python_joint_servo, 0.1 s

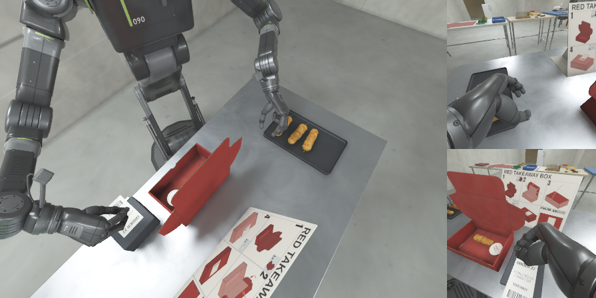R joints 34 41 -10 71 85 -81 -14, 509 -321 172, -22 53 -82, 92 39 0, 0, tips 15 41 124, 24 50 125, 6 50 125, -10 41 61, -22 40 55. L joints 12 50 -33 115 20 -51 84, 460 218 103, 24 -49 -84, -92 -39 -3, 39, tips 15 -20 125, 23 -74 125, 6 -74 126, -10 -41 66, -21 -39 59. Torso joints 382. Base. Camera 754 -154 747, -42 25 -87, 51 86 0
right.servo_j([0.594, 0.724, -0.180, 1.247, 1.488, -1.409, -0.247])
right.gripper.move(0.000)
right.move_thumb(0.015, 0.041, 0.124)
right.move_index(0.024, 0.050, 0.125)
right.move_middle(0.006, 0.050, 0.125)
right.move_ring(-0.010, 0.041, 0.061)
right.move_little(-0.022, 0.040, 0.055)
left.servo_j([0.208, 0.876, -0.577, 2.010, 0.357, -0.884, 1.459])
left.gripper.move(0.039)
left.move_thumb(0.015, -0.020, 0.125)
left.move_index(0.023, -0.074, 0.125)
left.move_middle(0.006, -0.074, 0.126)
left.move_ring(-0.010, -0.041, 0.066)
left.move_little(-0.021, -0.039, 0.059)
torso.move(0.382)
base.move(0.000, 0.000, 0.000)

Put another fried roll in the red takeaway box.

right.move_thumb(0.015, 0.045, 0.123)
right.move_index(0.023, 0.048, 0.124)
right.move_middle(0.006, 0.048, 0.124)
right.move_little(-0.021, 0.040, 0.055)
left.servo_j([0.256, 0.965, -0.569, 1.859, 0.564, -0.749, 1.354])
